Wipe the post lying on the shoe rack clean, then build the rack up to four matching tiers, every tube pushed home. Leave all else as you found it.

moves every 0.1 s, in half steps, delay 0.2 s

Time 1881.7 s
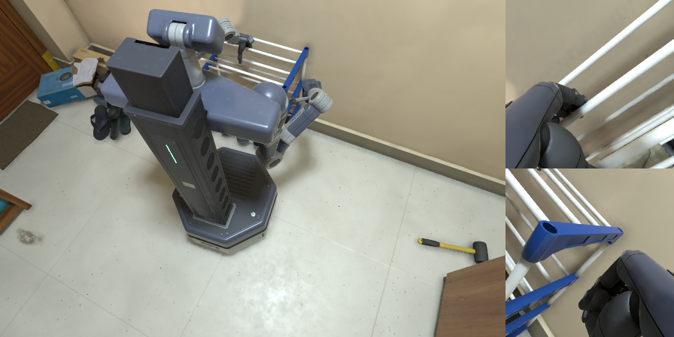C561 R543754479497594534493466594000t522544581i518547624m506543575r490540566l477538560e501765409 L475746539500600499456499410080t515500624i520404626m504408625r487406622l472406607e394729500

Lt500473500l500502501
hold
Ll499500500
Ll500501501
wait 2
Ll500501500
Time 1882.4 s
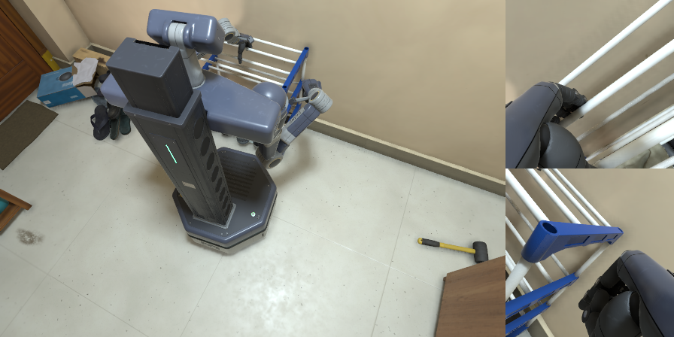C561 R543754479497594534493466594000t522544581i518547624m506543575r490540566l477538560e501765409 L475746539500600499456499410080t515500624i520404626m504408625r487406622l472406608e394729500

hold
hold
Lr501505501
hold
hold
Lr500504500
hold
hold
hold
Lr500505501
hold
hold
Lr500504500
Lr500503500
Li500513502
Lr501504500
hold
hold
Lr500505501
hold
hold
Lr500504500
Lr500503500
hold
Lr500504500
hold
hold
Lr500505500
hold
hold
hold
Ll499502501
hold
Ll500502501
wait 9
Lr501505501
hold
hold
L499506498r500504500
L499502498500500503500
L499500498e498492504
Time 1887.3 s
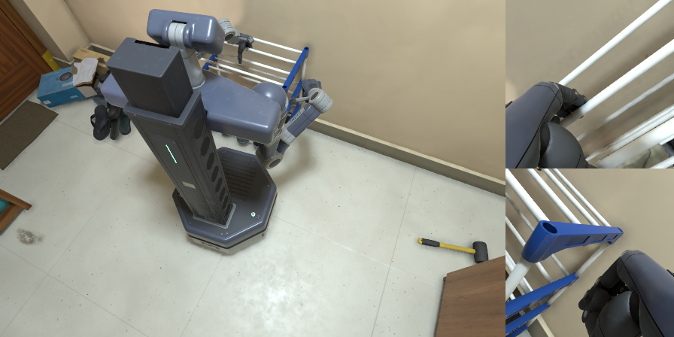C561 R543754479497594534493466594000t522544581i518547624m506543575r490540566l477538560e501765409 L475746539500600499456499410080t515500624i520403626m504408625r488405622l472406607e394729500

L500496497501500502500
hold
hold
L499496498
hold
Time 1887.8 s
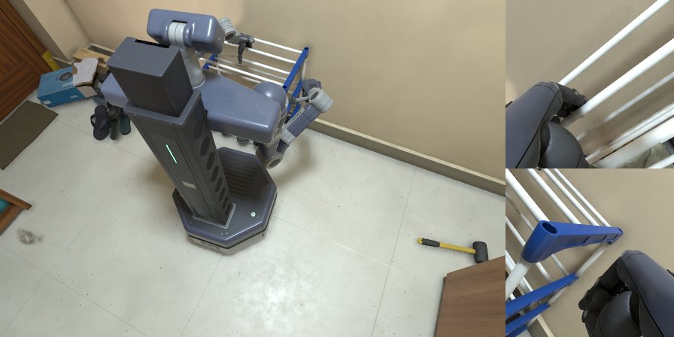C561 R543754480497594533493466594000t522544581i518547624m506543575r490540566l477538560e501765408 L475746539498600499456498410080t515500624i520403626m504408625r488405622l472406608e394727501

hold
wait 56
Ll501501501
hold
hold
Ll500502501
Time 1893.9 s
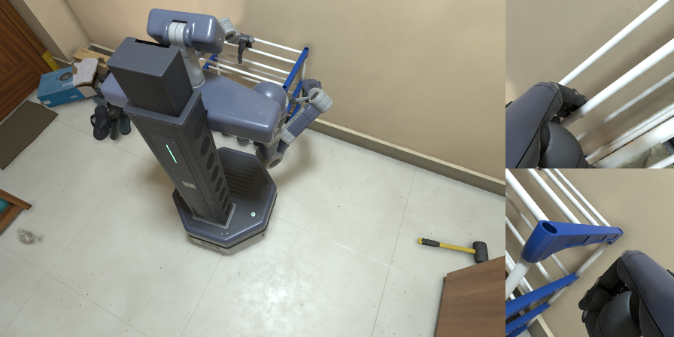C561 R543754480497594533493466594000t522544581i518547624m506543575r490540566l477538560e501765408 L475746539498600499456498410080t515500624i520403626m504408625r488405622l472406608e394727501

Li501514501l499501500
hold
hold
Lt500472500i500512502r500505501
hold
Ll499500500
Lr500503500
hold
hold
Lr500504500
hold
Li500513501
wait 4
L500498500
L500498500500500497500t499472500
L499498498
L499498498
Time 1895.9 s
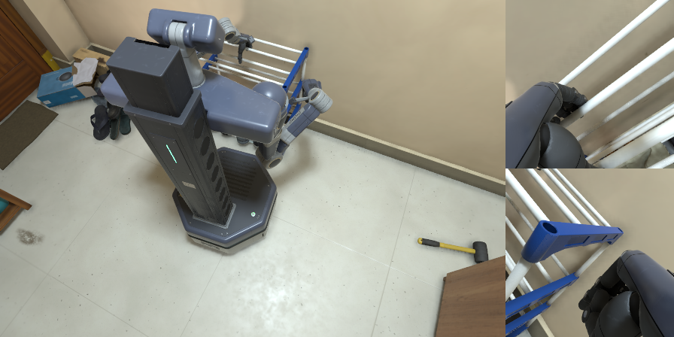C561 R543754480497594533493466594000t522544581i518547624m506543575r490540566l477538560e501765408 L475746539498600499456498410080t515500625i521404626m504408625r487405622l472407608e394727501

hold
Lr501504500
hold
hold
hold
hold
hold
hold
hold
hold
hold
hold
hold
hold
hold
Li501513502r500505501
Lm500506499
hold
Lr500504500
Li500514502r500503500
hold
Lr500504500
hold
hold
hold
hold
hold
hold
hold
hold
hold
Lt499473500
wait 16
Li500514502
hold
hold
hold
hold
hold
hold
hold
hold
Ll499500500
Ll499500500
Ll499500500
Ll499500500
Ll499500500
Lm501506500l499500500
Ll500501500
Ll500501500
Li499514502l500499500
hold
hold
Ll499500500
Ll499501500
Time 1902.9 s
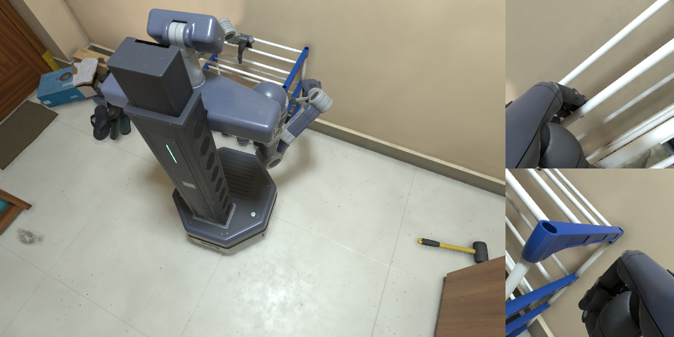C561 R543754480497594533493466594000t522544581i518547624m506543575r490540566l477538560e501765408 L475746539499600499456499410080t515500625i520403626m504408625r488405622l472406608e394728501

hold
Lt500473500l499500500
Li500515501l500499500
hold
Lm500506500
Li500513502l499501501
hold
Ll500502501
Li500514502r501505500l500501500
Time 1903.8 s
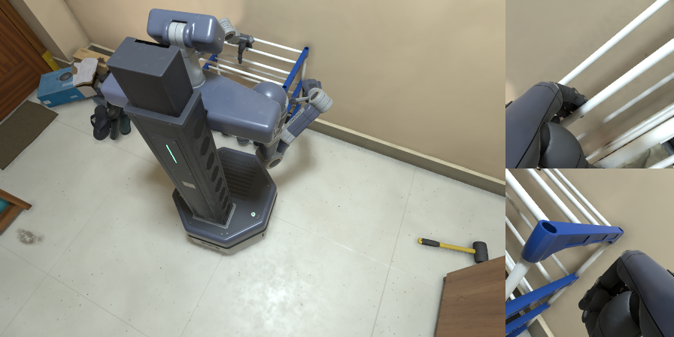C561 R543754480497594533493466594000t522544581i518547624m506543575r490540566l477538560e501765408 L475746539499600499456499410080t515500625i520404626m504408625r488405622l472406607e394728501

hold
hold
Lm500506499l499499500
hold
hold
Ll500502501
Ll500502501
hold
hold
hold
hold
hold
Lr500505501
hold
hold
Lr500504500
hold
hold
hold
Lm500506500
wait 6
Lt499473500
hold
Ll501501500
hold
hold
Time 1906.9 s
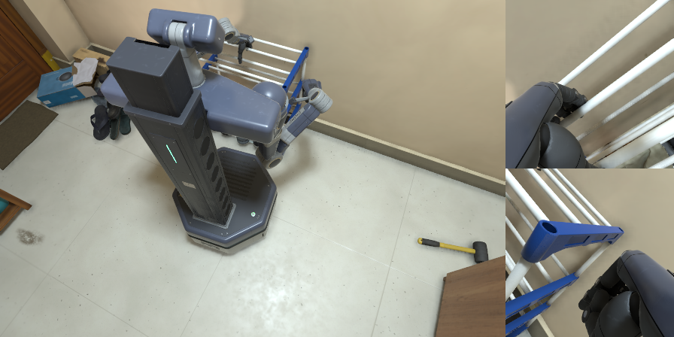C561 R543754480497594533493466594000t522544581i518547624m506543575r490540566l477538560e501765408 L475746539499600499456499410080t515500625i520403626m504408625r488405622l472406608e394728501

Ll499499500
L499498498
L499500498
L499500498498500501500l500502501
L499502498l500502501
L499504498
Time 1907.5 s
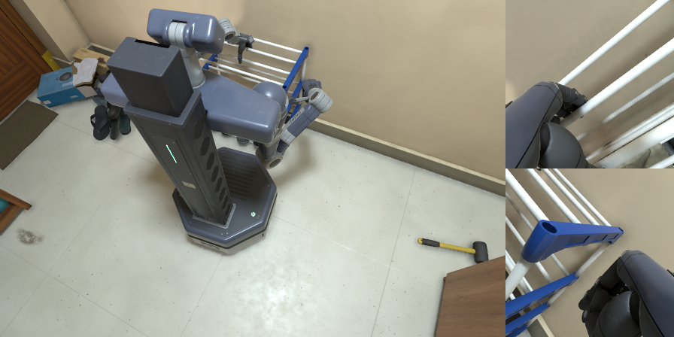C561 R543754480497594533493466594000t522544581i518547624m506543575r490540566l477538560e501765408 L475746539499600499456499410080t515500625i520403626m504408625r488405622l472406607e394728501

hold
L499504498
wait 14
Lr500505500
hold
hold
hold
hold
hold
hold
hold
hold
Li500515502
hold
hold
hold
hold
Lt499481501i500510502m500504500r500504500l500501500
Lt500495501i500503501m500501500r500501500
Lt500501500i500499500m500499500r500499500l500499500
Lt500502500i500498500m500497500r500497500l500498499
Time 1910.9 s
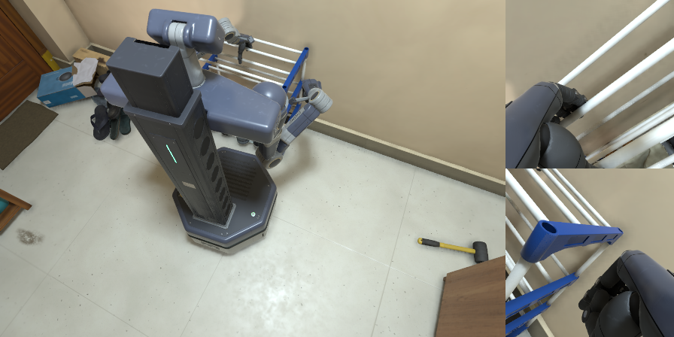C561 R543754479497594534493466594000t522544581i518547624m506543575r490540566l477538560e501765408 L475746539499600499455498410081t515501625i520403626m504408625r487405622l472407608e394728501

Lt500502500i500497500m500496500r500496500l499495498
Lt500503500i500497499m500494500r500495500l499494498
Lt500508499i500496499m500488500r500493500l499488494
Lt500509498i500496499m500490500r500493500l500491495
Lt500506498i501495498r500494500
Lt500501500i501496499l500499499
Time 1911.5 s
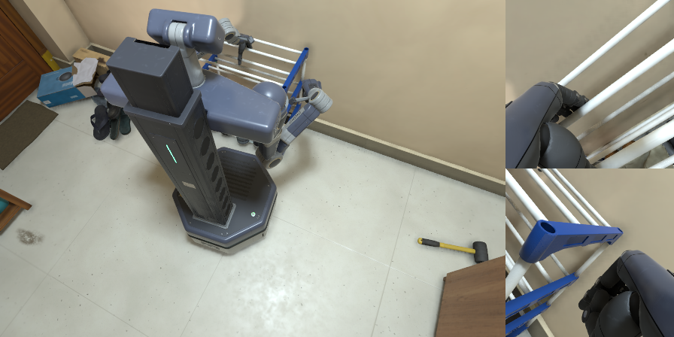C561 R543754480497594533493466594000t522544581i518547624m506543575r490540566l477538560e501765408 L475746539499600499456498410094t515508624i520398625m504400626r487399622l472401605e394728501

Li500499500
Ll500501501
Li500502501l500500501
hold
hold
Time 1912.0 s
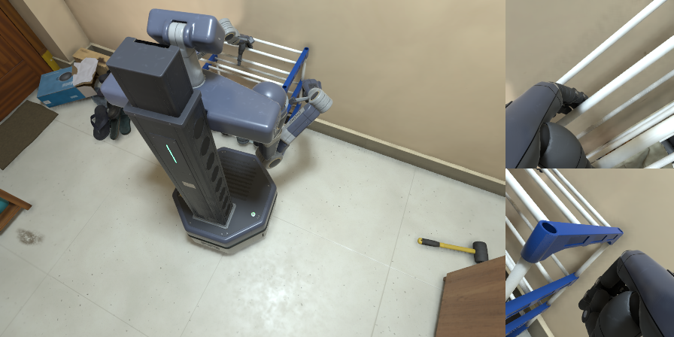C561 R543754479497594534493466594000t522544581i518547624m506543575r490540566l477538560e501765408 L475747539499600498456498410096t515513623i521393624m504394626r487393622l472396602e394728501

Ll500499499
L499496498
L499488498
L499476498
L502456499
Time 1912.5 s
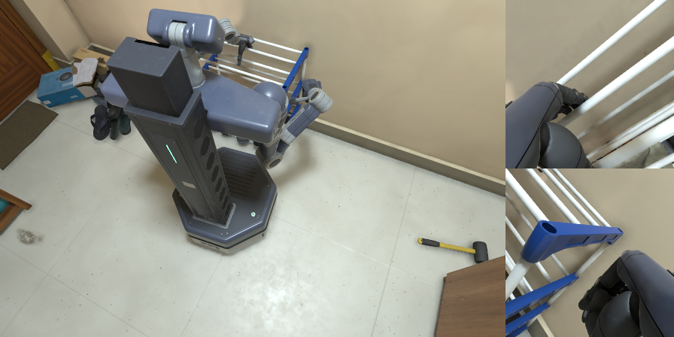C561 R543754480497594534493466594000t522544581i518547624m506543575r490540566l477538560e501765408 L475746539499600498456498410096t515512623i521394624m504394626r487393622l473399604e394728501

L502440499
L499434498
L497436500e510458520
L499450498
L499468498
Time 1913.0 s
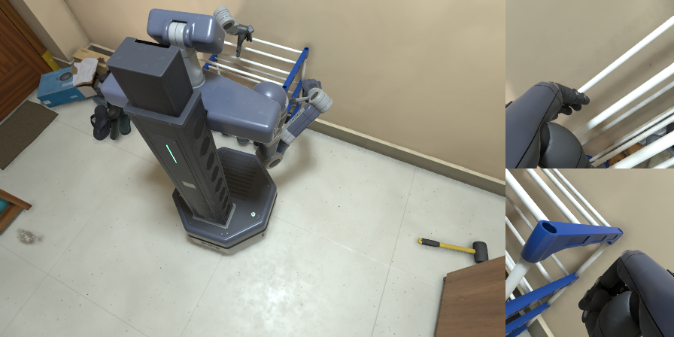C561 R543754479497594534493466594000t522544581i518547624m506543575r490540566l477538560e501765408 L475732539499600498456498410096t515512623i521394624m504394626r487393622l473399604e397722504

L500486500
L500494500
hold
hold
L499500498
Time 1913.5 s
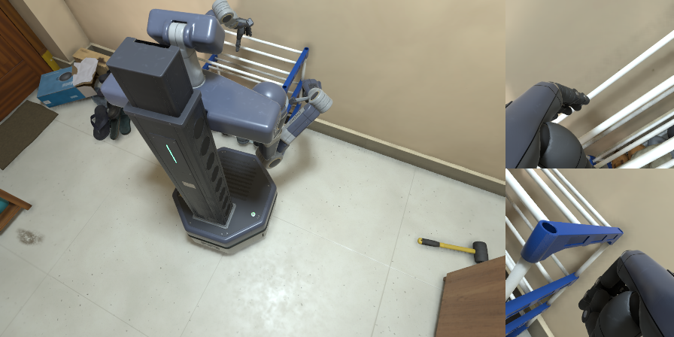C561 R543754479497594533493466594000t522544581i518547624m506543575r490540566l477538560e501765409 L475727539499600498456498410096t515512623i521394624m504394626r487393622l473399604e398716507

hold
hold
L496500498
hold
L499500498
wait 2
Lt507496502i500497499m500499500
Lt537473501i501491496m500491498r500496498l499496498
Lt558442487i503475486m500477494r499488495l497494497
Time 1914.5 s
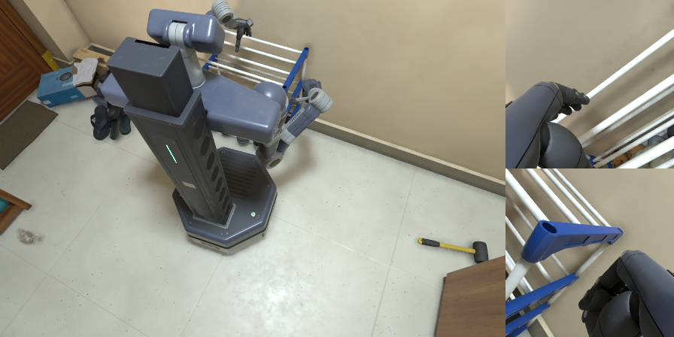C561 R543754479497594533493466594000t522544581i518547624m506543575r490540566l477538560e501765409 L474727539499600498456498410096t515512623i521394624m504394626r487393622l473399604e398717506

Lt552417467i505469479m501463484r497472485l493488492
Lt512411453i505470475m501468483r496470481l489483485
Lt487436463m501477484r497479485l490483483
Li501496496m500491492r498491492l494492492
Lt489490495i499502502m500499499r499495495
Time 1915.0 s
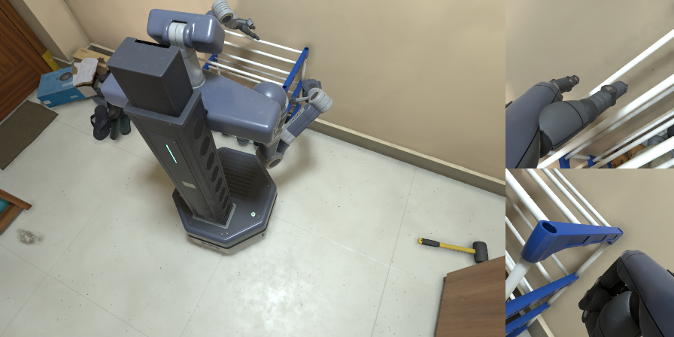C561 R543754479497594534493466594000t522544581i518547624m506543575r490540566l477538560e501765409 L474727539499600498456498410046t576419588i526361602m504355610r484364606l465385595e398717506

Lt494506505i493525519m499522514r500508506l499501501
Lt491521512i490559528m499575515r502548519l502524514
Lt482535511i492580521m501600480r505591500l511564508
Lt471544501i497566507m502578458r506588462l516577479
Lt473536494i500536498m502535459r506553447l512554457
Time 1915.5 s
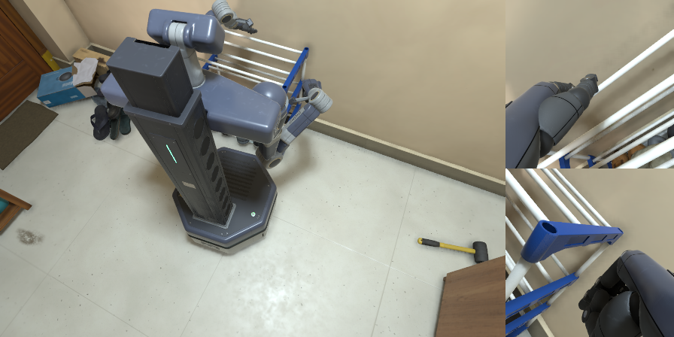C561 R543754479497594533493466594000t522544581i518547624m506543575r490540566l477538560e501765409 L474727539499600498456498410000t554412586i518396625m503398624r484387617l462393599e398717506

Lt480525493
Lt491510495i500503499m501502493l503502483
Lt495503497m501501494l501500495
R499490506502500499500 Lt497502499i501505498r500500499
R499476516506502501500 Lm500500498
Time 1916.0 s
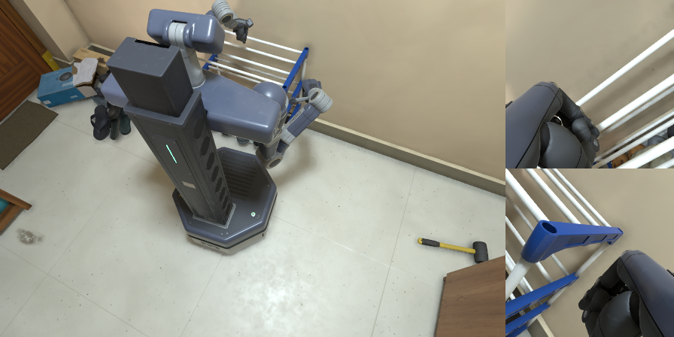C561 R543754479497594534493466594000t522544581i518547624m506543575r490540566l477538560e501765409 L474727539499600498456498410000t523454581i517448626m506456578r490460567l477461561e398717506

R497454532511504502500 Li501504499
R495432549514506502500 Li500503499
R495422559517508502500
R493420563520506503500 Li500501500
R484428568521502501500 Li500501500
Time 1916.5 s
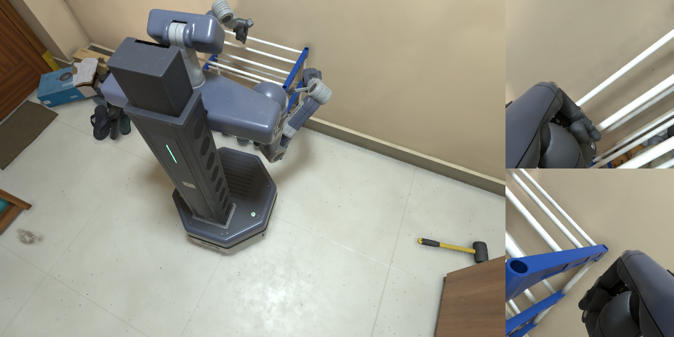C561 R542742489497591542497458591000t522544581i518547624m506543575r490540566l477538560e505764415 L474727539499600498456498410000t521456581i518453624m506456574r490460566l478461560e398717506

R470440573520496500500e500486543 Li500500501
R460454576520492500500e493488533 Li500499500
R454464578522488499500e491492524
R458474567519488498500
R469482549514492499500
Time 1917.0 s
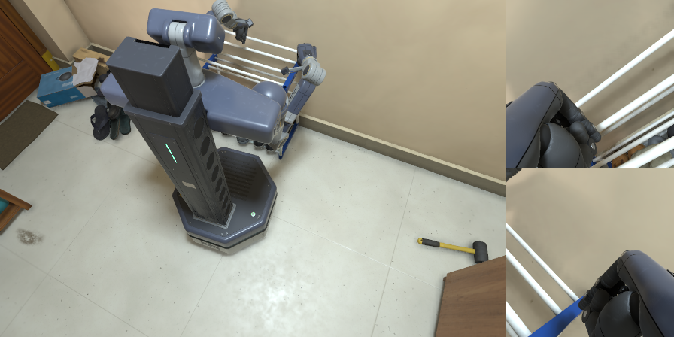C561 R535726510495582557495442582000t522544581i518547624m506543575r490540566l477538560e508760428 L474727539499600498456498410000t521456581i518454624m506456574r490460566l478461560e398717506

R482488526510496500500 Li500498501
R492494509
hold
Li499499500
hold
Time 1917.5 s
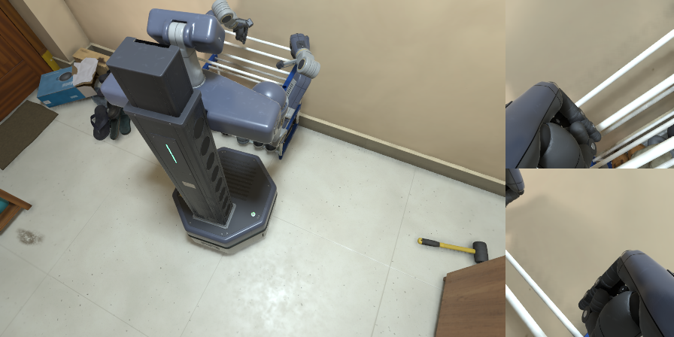C561 R529722519492576564490435576000t522544581i518547624m506543575r490540566l477538560e506759431 L474727539499600498456498410000t521456581i518453624m506456574r490460566l478461560e398717506

R500500497 B499504499
B496516498
B492531497
B488544495
L493498500499500498500 B486551494
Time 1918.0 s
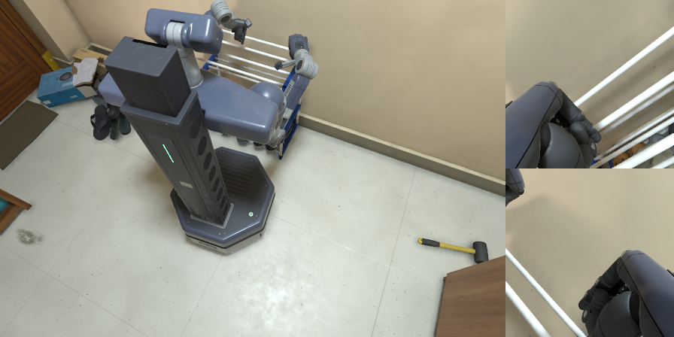C561 R526723519492576564491435576000t522544581i518547624m506543575r490540566l477538560e504759431 L471727539498600498455497411000t521456581i518454624m506456574r490460566l478461560e395717507

B486553494
B487550495
B490542495
B493529496
B496514498
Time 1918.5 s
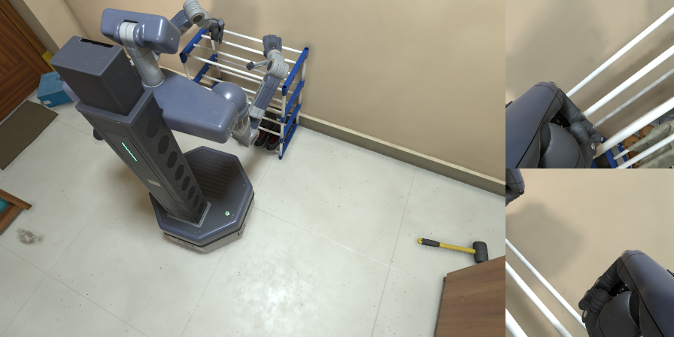C561 R499722520494576564492435576000t522544581i518547624m506543575r490540566l477538560e477759432 L445727541499600498453497412000t521456581i518454624m506456574r490460566l478461560e370717510

hold
hold
hold
hold
hold
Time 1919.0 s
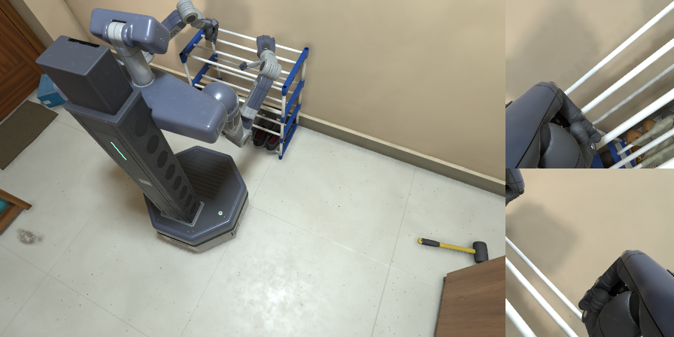C561 R495723520494576564493435576000t522544581i518547624m506543575r490540566l477538560e469759432 L441727541499600498453497412000t521456581i518454624m506456574r490460566l478461560e363717511

hold
hold
R515500486498500501500 L492490503501504494500
R532500473496502501500 L484480509502508489500
R555500456496504501500 L473468518503514480500
R572502443494504502500 L464458522503520475500
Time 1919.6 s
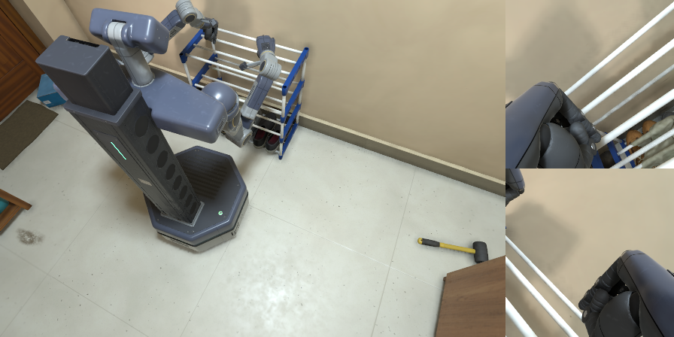C561 R495723519494577564493436576000t522544581i518547624m506543575r490540566l477538560e469759432 L440726541500600498452498412000t521456581i518454624m506456574r490460566l478461560e361717511

R582504436492502503500 L453458518505522471500
R583504434490502503500 L444462509508522471500
R579504432490504503500 L425474494512520473500
R569504432490506503500 L410486480515518476500
R540508434485508504500 L403502478517514480500e434568427
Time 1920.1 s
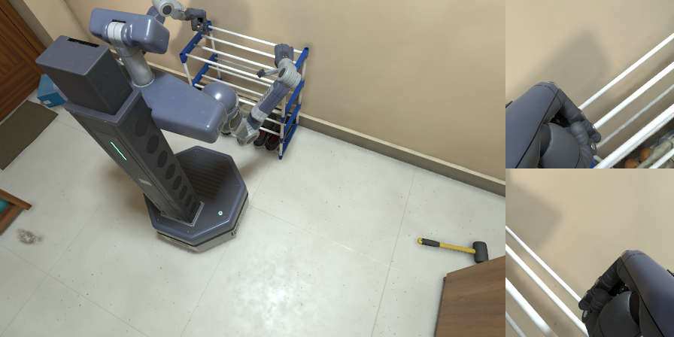C561 R515724503494581559497441581000t522544581i518547624m506543575r490540566l477538560e478757434 L430716546523597500438515423000t521456581i518454624m506456574r490460566l478461560e348724506

R510516440479508506500 L407522483521512484500
R492528456482508506500 L417546493522508493500
R485540474488506504500 L431564502522504499500
R489540486494502502500 L452572506518502501500
R496530495 L471568505511500502500
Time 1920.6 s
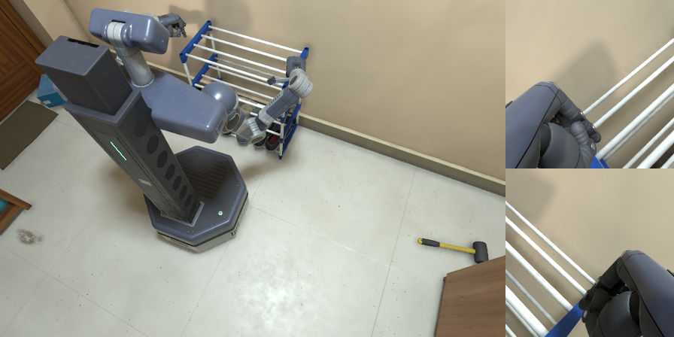C561 R523728487494588548505453588000t522544581i518547624m506543575r490540566l477538560e484756432 L406719543539591514434539436000t521456581i518454624m506456574r490460566l478461560e334743485

R499516498 L487552502
L496534501501500502500
L500516500
R500498500
hold
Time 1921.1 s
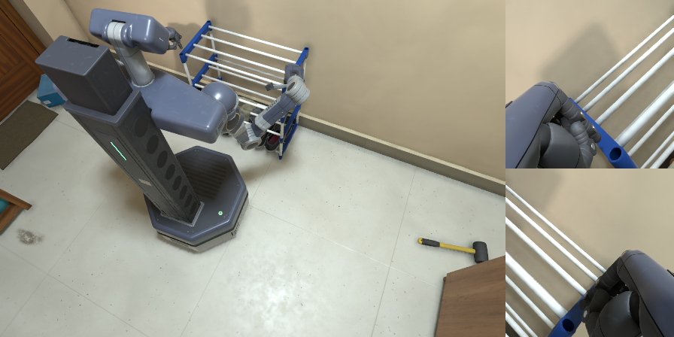C561 R522735485493589545506455589000t522544581i518547624m506543575r490540566l477538560e479759428 L398735545539589522433544440000t521456581i518454624m506456574r490460566l478461560e337755469

hold
hold
L499498498
hold
L499496498
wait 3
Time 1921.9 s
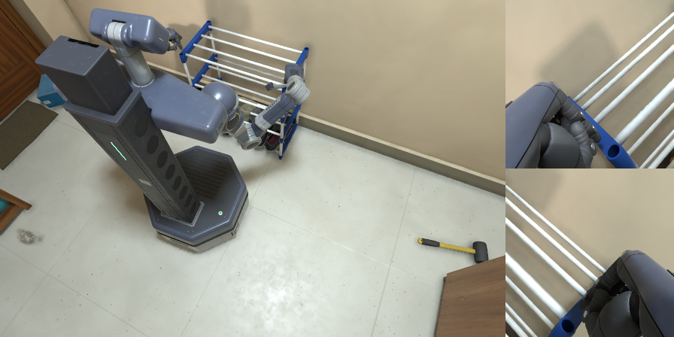C561 R522735485493589545506455589000t522544581i518547624m506543575r490540566l477538560e479759428 L398735544539589522433544440000t521456581i518454624m506456574r490460566l478461560e337755469

R501512502 L504510502
R504522505 L508520504
R504522505 L507520502
R502514499 L503512500
R500506497 L500506500
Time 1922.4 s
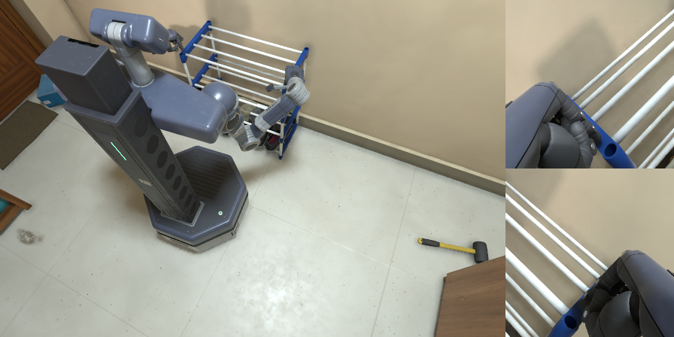C561 R523738486493589545506455589000t522544581i518547624m506543575r490540566l477538560e478760427 L399738545539589522433544440000t521456581i518454624m506456574r490460566l478461560e338756468

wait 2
L499502498
Ri499500500 Li500497501
R499502498
R499504498 L499506498i499497501
R500508497 L499510498i499496501
R500510497 L499512498
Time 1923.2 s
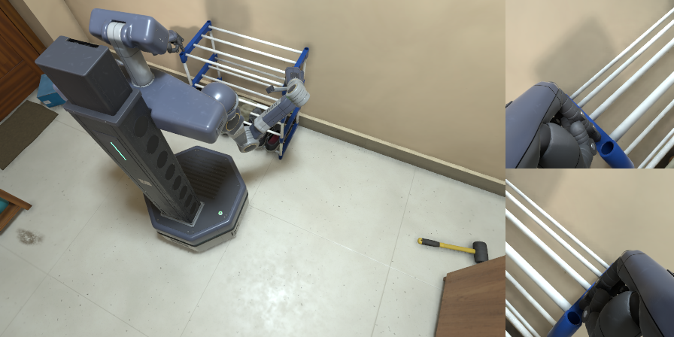C561 R523739486494589545506455589000t522544581i517548625m506543575r490540566l477538560e477760426 L399739545539589523433544440000t521456581i518454624m506456574r490460566l478461560e339756467

R500512497 L499518498
R500516497 L500520500
R500516497i500497499 L500522500
R500516500
Ri501495498
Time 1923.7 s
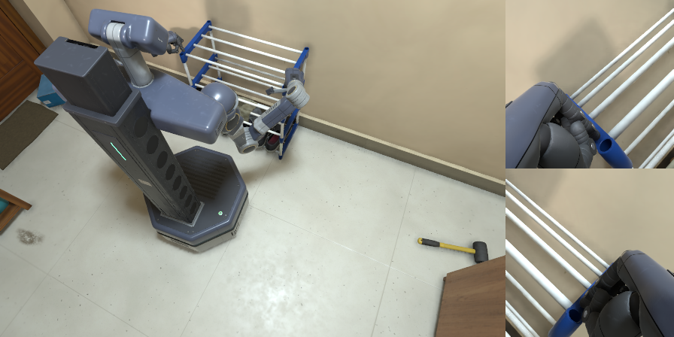C561 R523740485494588546506454589000t522544581i517551626m506543575r490540566l477538560e476761425 L399740545540589524434546441000t521456581i517451625m506456574r490460566l478461560e340757465

R500514500496500501500i501494498 L501520502
Li500501500
R501516502i501494498
Li500502499
hold
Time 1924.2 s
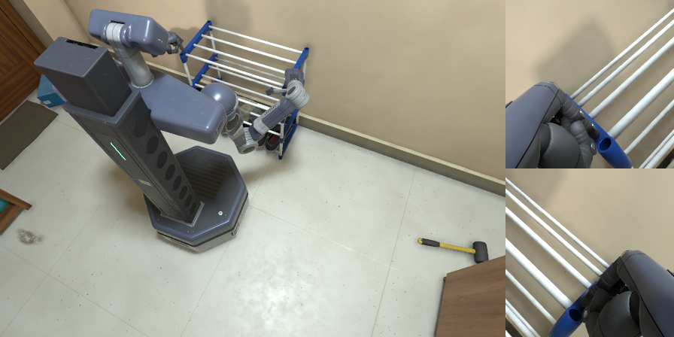C561 R523740485494588546506454589000t522544581i516552626m506543575r490540566l477538560e476761425 L399740544540589524434546441000t521456581i517449626m506456574r490460566l478461560e340757465

Ri501493498 Li501504499
Ri501492497 Li502510497
R498516501 Li501509497
R497518500i502490496 L503522500i501509497
Ri502486495 L503524500i501506498
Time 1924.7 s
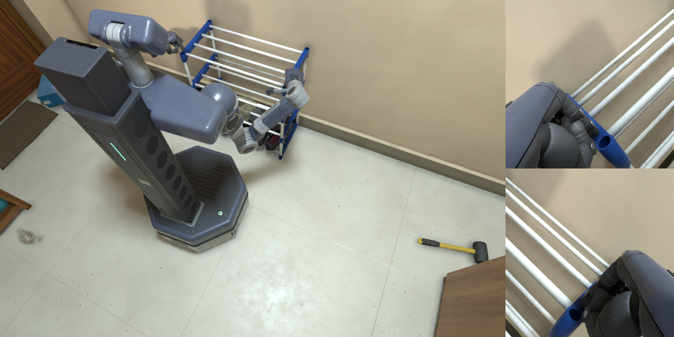C561 R523740485494588547506454588000t522544581i516552626m506543575r490540566l477538560e476761425 L399740544540588524434546441000t521456581i517447626m506456574r490460566l478461560e340757465

R499520498i503485494 Li502510496
R500520500i502488496
Ri502489496 L504526502i502512496
L504528502i502512495
Li502512495
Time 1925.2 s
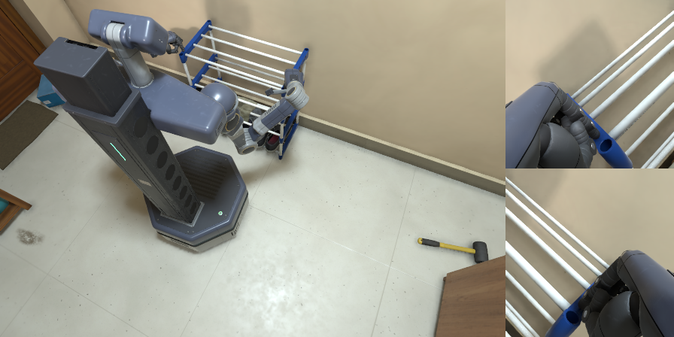C561 R522740484494588547506454588000t522544581i518548625m506543575r490540566l477538560e476761424 L399739544540588525434547441000t521456581i517449625m506456574r490460566l478461560e340757464

Li501509497
Ri501492497 Li500506498
R500516500 Li500506498
Li501508497
Li501508497
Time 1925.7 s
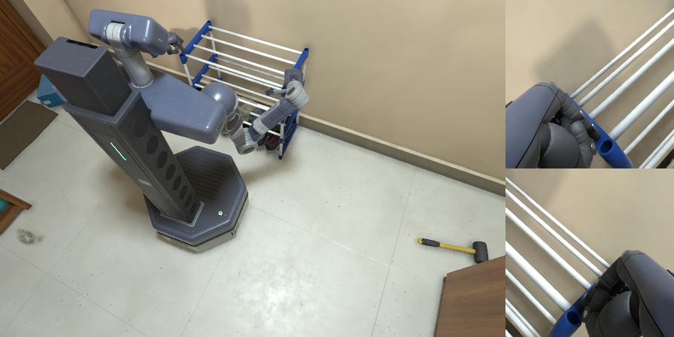C561 R522741485494588546506454589000t522544581i518547624m506543575r490540566l477538560e476761424 L399740544540588524434546441000t521456581i517451625m506456574r490460566l478461560e340758464

hold
Ri501493497
R503514500 L501516502
R502510503 L501512504
R504506505i501492497 L502508506
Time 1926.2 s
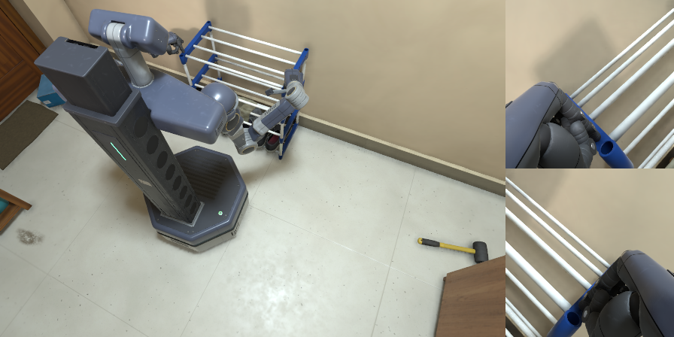C561 R522741485494589546506454589000t521544581i517546624m506543575r490540566l477538560e475761424 L399740544540589524434546441000t521456581i517453624m506456574r490460566l478461560e340758464

R504502505 L501502504i501505498e490494507
R502496503 L500494503
R501488502i501495498 L500486503
R500486500i500497498 L502484499
Ri499500500 Li499497501
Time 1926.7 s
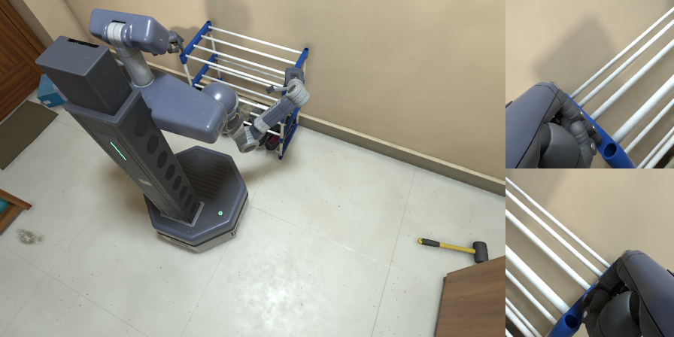C561 R523740486494589545506456589000t521543581i518542623m506543575r490540566l477538560e477761426 L399740545539589522433544440000t521456581i518458622m506456574r490460566l478461560e338756467

Ri499503501
Ri499505502 Li499496501
Ri499503501 Li499496501
Ri500502501 Li500498501
Li500501500
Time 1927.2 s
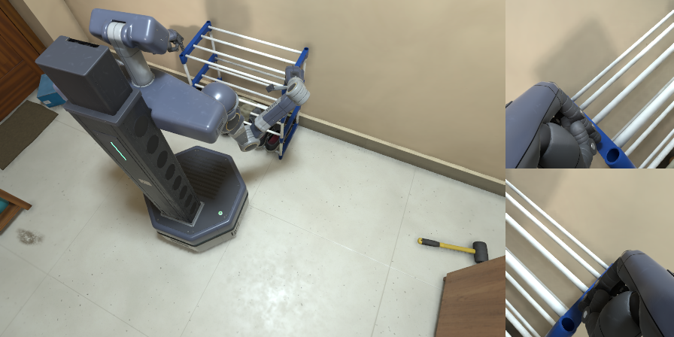C561 R523739486494589545506456589000t521544581i518545623m506543575r490540566l477538560e478760427 L400738545539589522433544440000t521456581i518455623m506456574r490460566l478461560e338755468

Ri500502501 L500502500i500502500
Li500499500
hold
Li500498501
Li500498501
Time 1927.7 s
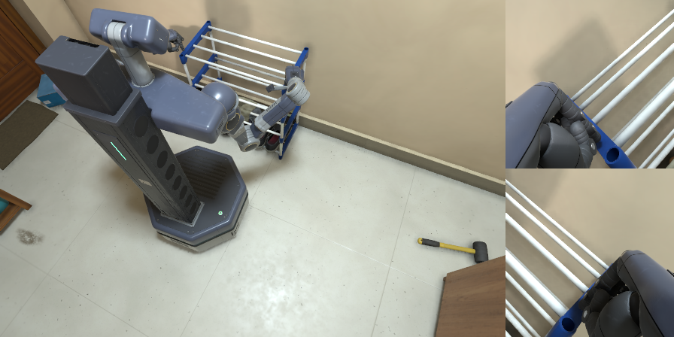C561 R523739486494589545506456589000t521544581i518547624m506543575r490540566l477538560e478760427 L400738545539589522433544440000t521456581i518454624m506456574r490460566l478461560e338755468

R500498500 L500498500
R504490505 L502492503
R508482514 L506486511
R518484537 L512484526
R526488558 L520486543
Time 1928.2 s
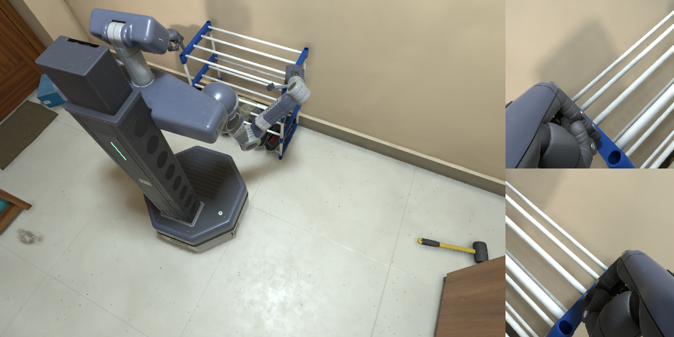C561 R523737487494589545506455589000t521544581i518547624m506543575r490540566l477538560e478760427 L400737546539589522433544440000t521456581i518452625m506456574r490460566l478461560e338755469

R534492572 L527492559
R538498577 L532496569
R539500578e519472541 L533500570
R539500578 L533500570
R539498581 L533500570
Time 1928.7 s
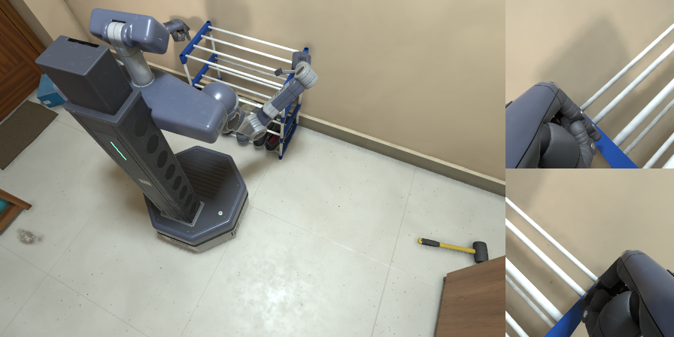C561 R532735505493589544506456590000t521544581i518547624m506543575r490540566l477538560e485754437 L407735561539590522433544440000t521456581i518452625m506456574r490460566l478461560e338748481

R539498581 L533500570e519462548
R536500578 L533500570e522460546
R536500573 L533500570e529460545
R528498557502502499500 L534500567e535460543
R519498538 L530500563e536462538
